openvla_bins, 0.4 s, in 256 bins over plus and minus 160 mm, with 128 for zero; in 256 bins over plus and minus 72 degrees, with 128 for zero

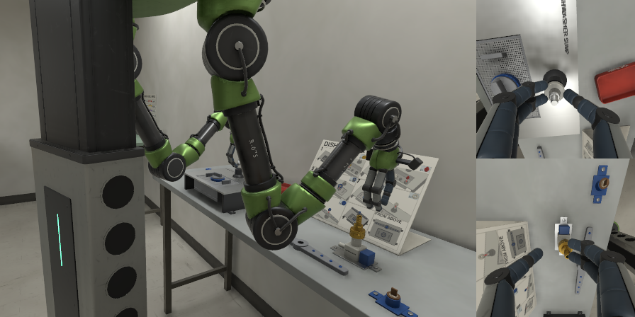R 361 111 770, -4 98 19, -77 9 -64, 38, tips 0 -28 145, 12 27 147, -12 27 147. L 5 23 1311, -4 98 19, 93 -4 37, 23, tips 0 21 145, 12 -20 147, -12 -19 146. Base. Camera 413, 4 -98 -19

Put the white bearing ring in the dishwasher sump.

128 128 128 128 128 128 77 128 128 128 128 128 128 128 128 128 127 130 129 128 128 128 16 128 128 128 128 128 128 128 128 128 128 128 128
